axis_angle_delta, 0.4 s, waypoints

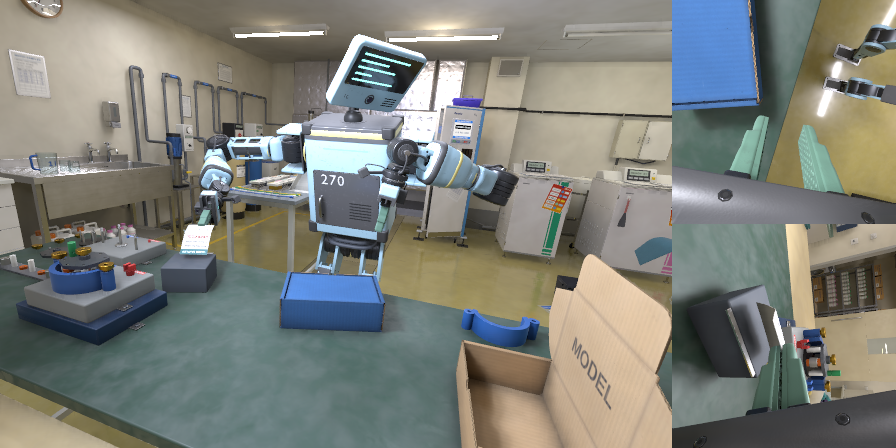R 478 -347 152, 87 39 -31, 28 12 95, 0. L 411 201 212, 2 -17 -98, -100 -6 -1, 30. Base. Camera 1272 343 449, -92 -29 -27, -32 95 6

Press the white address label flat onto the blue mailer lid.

right position: 1.3 15.2 0.9; rotation: -0.03 0.02 -1.00 1.1; gripper: 0.0
left position: 0.1 0.0 -0.1; rotation: -0.05 1.00 0.07 0.1
base: 0.0 0.0 0.0
